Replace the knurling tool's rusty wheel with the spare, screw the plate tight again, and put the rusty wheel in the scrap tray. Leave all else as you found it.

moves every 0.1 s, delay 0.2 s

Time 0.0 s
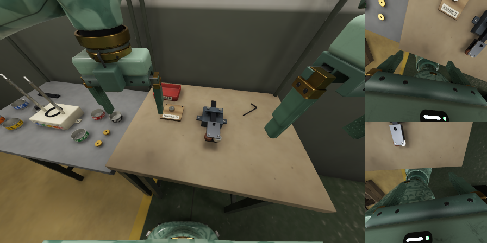C550 R549537276500600500600500500110e616509276 L473551302500600501600500500110e404516293

hold
B500501495
R500500499 B502503484
B503505468
L500500500 B505508453
B506510442
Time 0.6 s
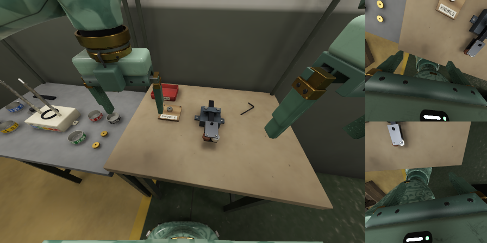C550 R549537276500600500600500500110e617509276 L473551302500600501600500500110e404516293

L500499499 B507511435
B507511432
B507511432
B507511436
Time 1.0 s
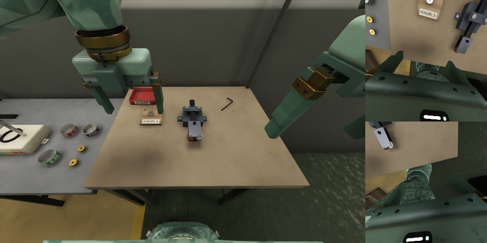C550 R549537276500600500600500500110e617509276 L473551302500600501600500500110e404516293

B506509446
R499499500 B505507458
B503505472
B501502487
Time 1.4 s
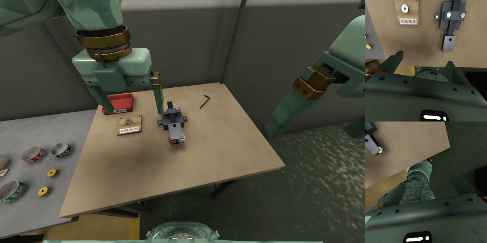C550 R549537276500600500600500500110e616509276 L473551302500600501600500500110e404516293

hold
hold
hold
hold
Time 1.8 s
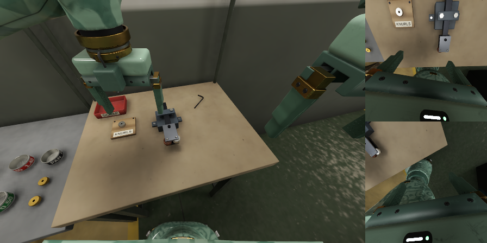C550 R549536276500600500600500500110e616509276 L473551302500600501600500500110e404516294

R493504504500510500500 L491502499500498500497
R485509509500522500493 L481504498500495500492
R475513515500535500500 L468507499500492500500
R468517520500545500487 L459510499500489500492
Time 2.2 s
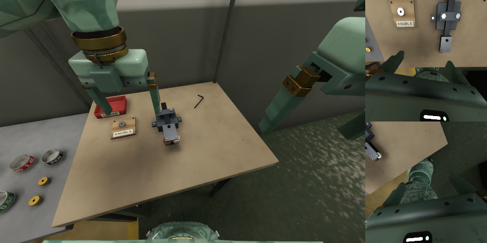C550 R546539278500600500599500484110e613509280 L469552302500600501600500504102e400517292

R465520522500550500500 L449512498500487500500
R464521523501553500495 L442513497500485500493
R463521523501554500500 L441514497500485500500
R463521523501554500495e465521525 L443514497500485501495
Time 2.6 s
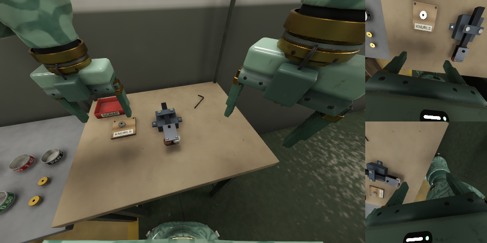C550 R531547288501600500562500422092e600514292 L448557302501600501597499523087e382522277

R463522523501555500500 L450512497499487501500
R463522523501554501494 L459509498499489501500
R464522524501554501500 L471506499500492501500
R464522524501554500495 L482504499500495501500
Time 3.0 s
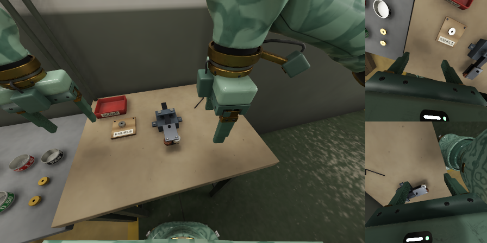C550 R515556298500600500484500401081e584522301 L426563301501600500591499542082e370528259

R463521524501554500500 L491502500
R464521524501554500496e463525507 L497500500500500500497
R467520522501551500500e466520504 L500499499501500500497
R470518519501545500500e471513502
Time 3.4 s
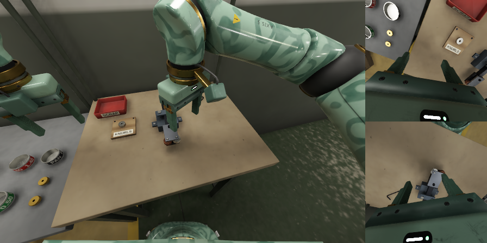C550 R498566308500600499417500444072e568532306 L421564301500600500589499546079e368529255

R477513515502534500500e477508501
R485508510501522501500e487502500
R493503505501511501500e495498499
R499500501501504500497
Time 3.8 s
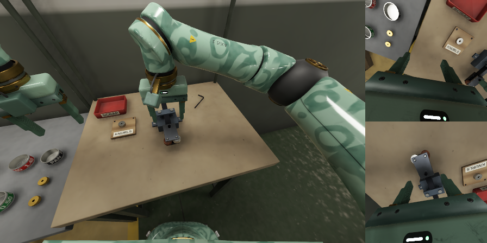C550 R488572315500600499400500494072e558535306 L421564300500600501589499546079e368529254

R500500500501501500497
R500500500
hold
hold
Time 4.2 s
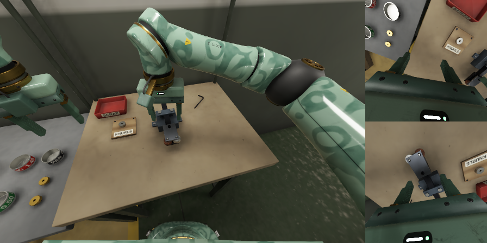C550 R487572315500600500400500498069e558535306 L421564301500600501589499546079e368529255

hold
hold
R502504496500499500470
R504508492500499500460
R504511492500500500460
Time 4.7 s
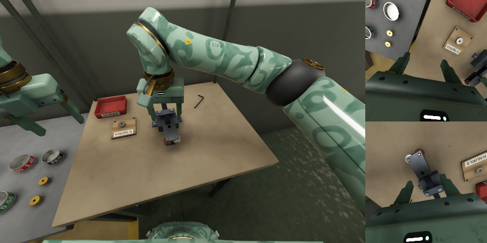C550 R488573315500600500400500497067e558536306 L421564301500600501589499546079e368529255

R504511494500500500482
R502510496
R501508498
R500505499
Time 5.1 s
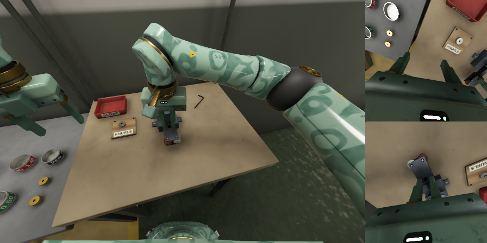C550 R489578312500600500400500497018e560539306 L421564301500600501589499546079e368529255

hold
hold
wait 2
R501500500500500500482
hold
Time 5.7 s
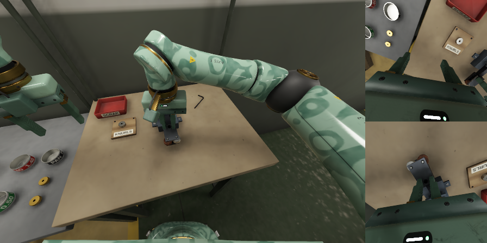C550 R489579312500600500400500497018e560540306 L421564301500600501589499546079e368529255

hold
L500500500
R500500499500496500500
R500500499500476500500
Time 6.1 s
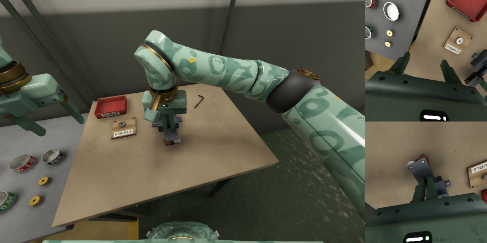C550 R489579312500600500400500497009e560540306 L421564301500600501589499546079e368529255

R500500500499454500500
R500499500499445500500e502488500
R500499500500443500500
R500499500500442500500
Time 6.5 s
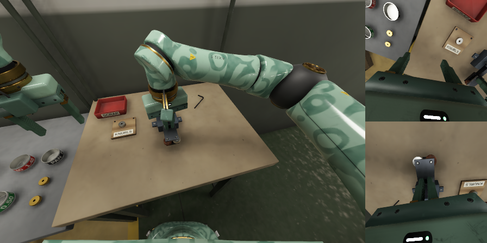C550 R489579312500600500418500443009e561536306 L421564301500600501589499546079e368529255

R500499500500443500500
R500499500500443500500e502488499
R500499500500442500500
R500499500500443500500
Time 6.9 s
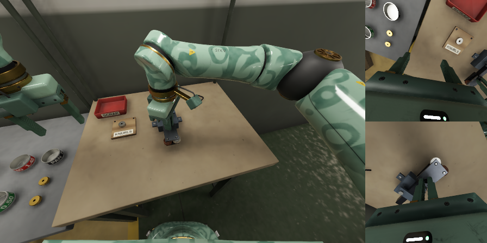C550 R489579312500600500492500400009e562530306 L421564301500600501589499546079e368529255

R500499500500443500500
R500499500500442500500e500491499
R500499500500442500500
R500499500500443500500
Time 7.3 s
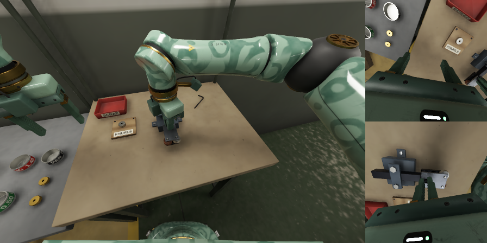C550 R489579312500600500572500430009e562525305 L421564301500600501589499546079e368529255

R500499500500442500500
R500499500500442499500
R500499500500443499500e498492498
R500499500500443500500
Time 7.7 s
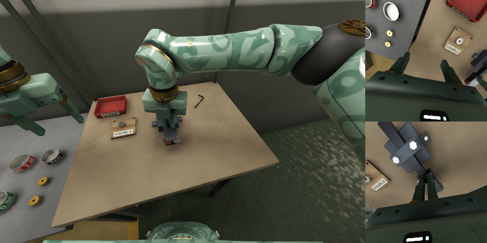C550 R489579312500600500599500511009e562520304 L421564301500600501589499546079e368529255

R500499500500446500500
R500499500500466500500
hold
hold
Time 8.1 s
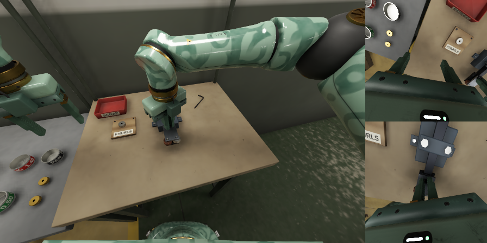C550 R489579312500600500568500574009e561517304 L421564301500600501589499546079e368529255

R500499500501500500500
hold
R500499500500500500510
R500499500500500500508
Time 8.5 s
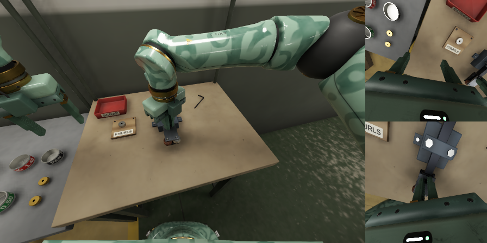C550 R489579312500600500567500574009e561517304 L421564301500600501589499546079e368529255

hold
hold
R500499499500504500500
R501499499500525500500
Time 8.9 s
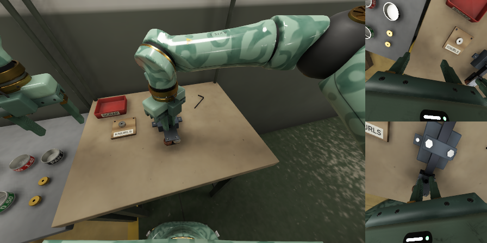C550 R489579312500600500567500575017e561517304 L421564301500600501589499546079e368529255

R501500499500547500500e502508502
R501500499500557500500
R500500499501558500500
R500500499501558500500
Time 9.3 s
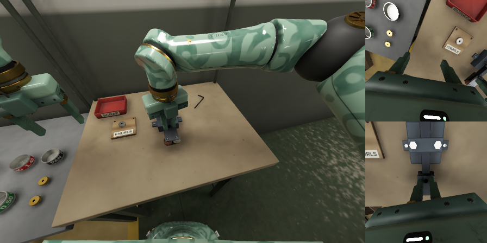C550 R489579312500600500597500524017e562520304 L421564301500600501589499546079e368529255

R500500499500559500500e500514503
R500500500500559501500
R500500500500559501500
R500499499500558500500
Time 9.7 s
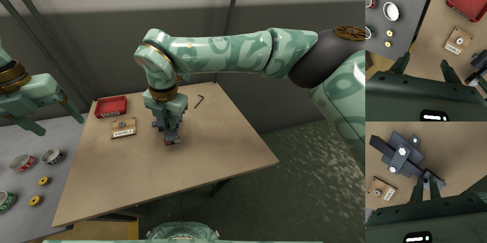C550 R489579312500600500580500440017e562524305 L421564301500600501589499546079e368529255

R500500499501558500500
R500500499501558500500
R500500500500559500500e500513501
R500500500500559500500
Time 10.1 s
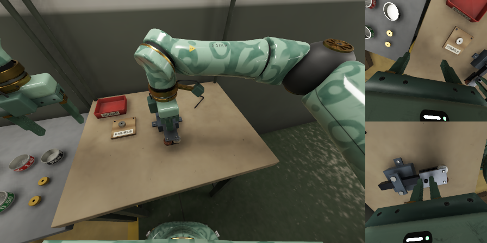C550 R489579312500600500504500400017e562528306 L421564301500600501589499546079e368529255

R500500499500559500500
R500500499500558500500e498516501
R500500499501558500500
R500500500501559500500
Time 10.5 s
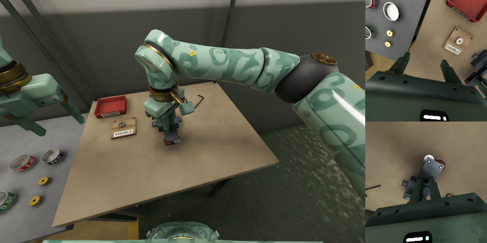C550 R489579312500600500425500434017e561535306 L421564301500600501589499546079e368529255

R500499499500558500500
R500499499500558500500
R500500500501559500500e498507500
R500500500500559500500e499502500
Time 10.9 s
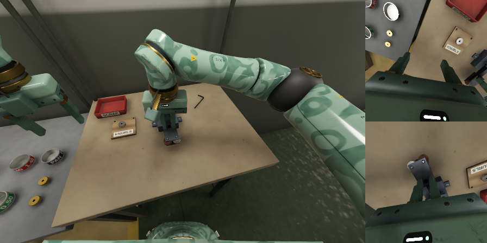C550 R489579312499600500402499518017e560541306 L421564301500600501589499546079e368529255

R500499500500558500500e499499500
R500499499500558500500e499499500
R500500499501559500500e500499500
R500500500501559500500
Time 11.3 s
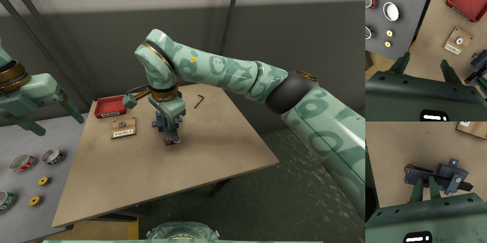C550 R489579312500600500452500588017e560541306 L421564301500600501589499546079e368529255

R500499500500554500500
R500500499500534500500
R500500499500512500483
hold
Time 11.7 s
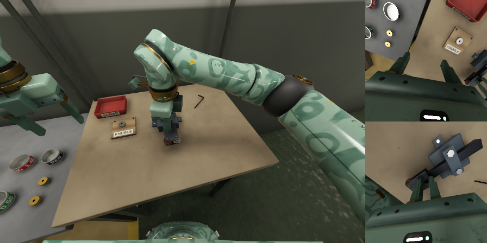C550 R489579312500600501523499597017e559544306 L421564301500600501589499546079e368529255

hold
hold
R501500499500496500500
R501499499500475500500
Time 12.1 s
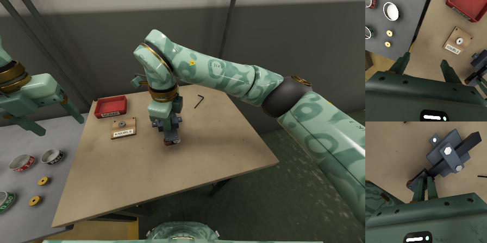C550 R489579312500600501525499597009e559544306 L421564301500600501589499546079e368529255

R501499499500453500500
R501499500500443500500
R501499500500441499500
R501499500500441499500
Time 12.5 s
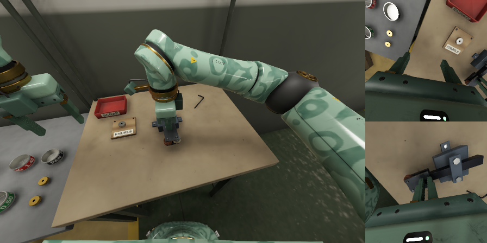C550 R489579312499600500467499594009e561539306 L421564301500600501589499546079e368529255

R501499500500441499500
R501499500500441500500
R501499501500441500500
R500499501500441500500
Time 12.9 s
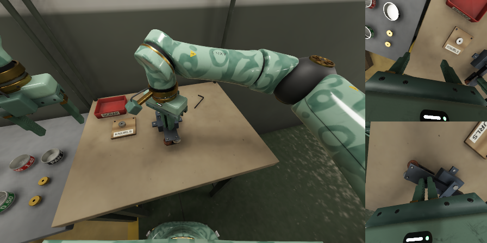C550 R489579312500600500406500534009e562532306 L421564301500600501589499546079e368529255

R500499501501441500500e500489499
R500499501501441500500
R500499501500441500500
R500499501500441500500
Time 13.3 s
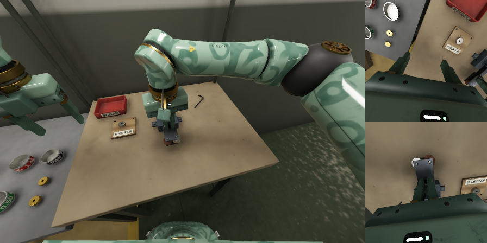C550 R489579312500600500415500448009e562527306 L421564301500600501589499546079e368529255

R499499500501441500500
R499499500501441500500
R499499500500441500500e500492498
R499499500500441500500
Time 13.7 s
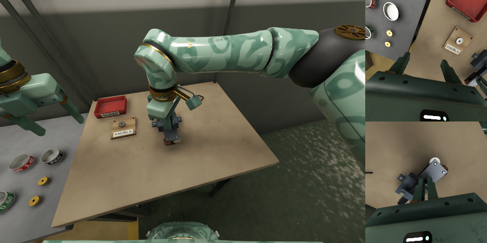C550 R489579312501600500488500401009e561521304 L421564301500600501589499546079e368529255

R499499500500441500500
R499499499499441500500
R500498499499442500500
R500498499500442500500e501496499
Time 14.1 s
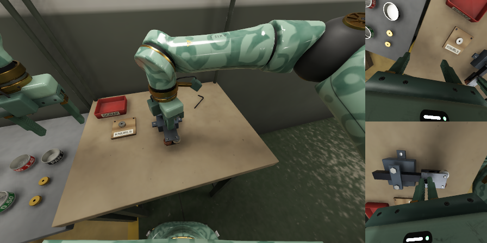C550 R489579312500600500570500428009e561518304 L421564301500600501589499546079e368529255

R500498499500441500500
R500498499500441500500
R500498498500442500500
R501498498500442499500
